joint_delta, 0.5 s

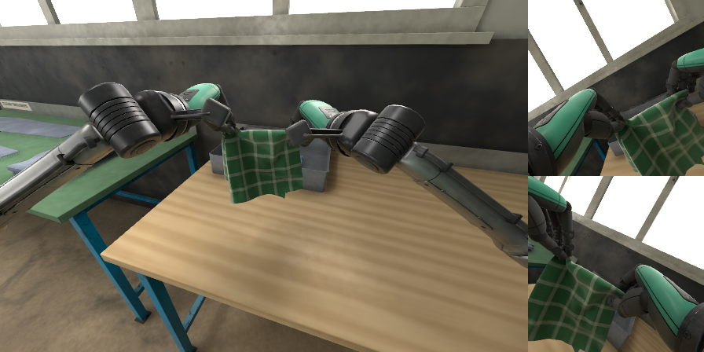R joints 71 41 -46 121 24 -64 56, 608 -63 275, 60 29 -75, 75 11 65, 0, tips 18 41 123, 19 56 126, 5 54 124, -13 49 122, -28 51 110. L joints 77 45 -48 121 28 -62 59, 605 75 306, 62 -30 -72, -73 10 -67, 0, tips 17 -40 125, 20 -54 127, 4 -49 126, -13 -47 122, -27 -49 109. Torso joints 179. Base. Head 0 20. Camera 187 1 444, 85 0 -53, 0 -100 0

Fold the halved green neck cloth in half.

Rt502532482i501479490m500491495r500500500l500500500 L500500500500499499500500t500480492i500516494m500505498r500500500l500500500 B480404678 E500500
